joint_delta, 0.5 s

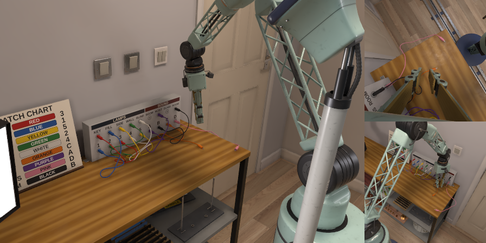R joints 10 31 106 -10 48 126, 720 -165 147, -9 -12 -99, -78 63 -1, 26. Torso joints 30. Camera -284 1011 849, 62 -66 -43, -71 -70 4

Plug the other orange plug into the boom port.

R517499533571492877500
